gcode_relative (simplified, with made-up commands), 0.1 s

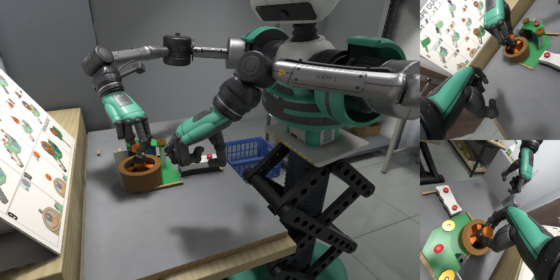R 536 10 133, 0 1 -100, -42 91 1, 24, tips 15 26 124, 24 66 125, 6 65 125, -10 42 56, -22 42 51. L 443 199 154, 1 0 -100, -92 39 -1, 26, tips 16 -19 107, 17 -75 107, 7 -44 74, -10 -41 66, -21 -39 59. Base. Camera 587 643 440, -33 -84 -43, -93 36 -1

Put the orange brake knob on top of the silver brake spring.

T1 G91 G1 X0.0 Y0.0 Z0.0 A0.0 B0.0 C0.0 S8.9
T2 G91 G1 X0.0 Y0.0 Z0.0 A0.0 B0.0 C0.0 S26.2
